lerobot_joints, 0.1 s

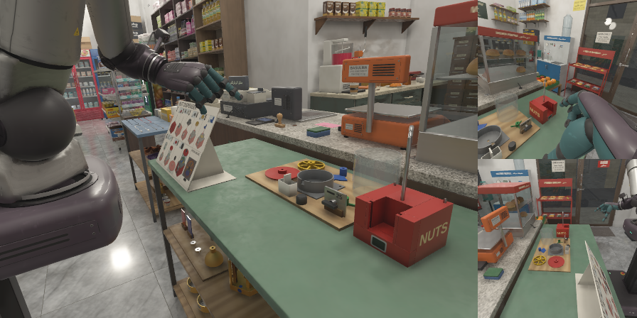R joints 46 29 103 138 94 -96 -8, 398 59 317, 62 -3 -79, 33 -90 30, 72, tips 15 -12 123, 15 105 124, 6 43 74, -10 40 67, -22 39 59. Torso joints 720. Base. Camera 128 -511 391, 45 84 -31, 87 -50 -7
{"j1.pos": 46.1, "j2.pos": 29.0, "j3.pos": 103.1, "j4.pos": 138.2, "j5.pos": 93.8, "j6.pos": -96.1, "j7.pos": -7.7, "grip.pos": 75, "thumb_x.pos": 15.1, "thumb_y.pos": -12.3, "thumb_z.pos": 123.0, "index_x.pos": 15.4, "index_y.pos": 105.4, "index_z.pos": 123.8, "middle_x.pos": 5.9, "middle_y.pos": 43.4, "middle_z.pos": 74.0, "ring_x.pos": -10.2, "ring_y.pos": 39.9, "ring_z.pos": 66.6, "little_x.pos": -21.7, "little_y.pos": 38.8, "little_z.pos": 59.5, "t1.pos": 719.6, "forward.pos": 0.0, "left.pos": 0.0, "turn_left.pos": 0.0}

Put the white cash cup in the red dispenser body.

{"j1.pos": 45.7, "j2.pos": 35.7, "j3.pos": 107.8, "j4.pos": 137.8, "j5.pos": 90.9, "j6.pos": -98.7, "j7.pos": -3.9, "grip.pos": 74, "thumb_x.pos": 14.9, "thumb_y.pos": -12.0, "thumb_z.pos": 123.1, "index_x.pos": 15.5, "index_y.pos": 105.6, "index_z.pos": 124.2, "middle_x.pos": 5.8, "middle_y.pos": 42.9, "middle_z.pos": 74.5, "ring_x.pos": -10.4, "ring_y.pos": 40.1, "ring_z.pos": 67.1, "little_x.pos": -21.3, "little_y.pos": 38.8, "little_z.pos": 59.8, "t1.pos": 718.9, "forward.pos": -0.1, "left.pos": 0.0, "turn_left.pos": 0.0}
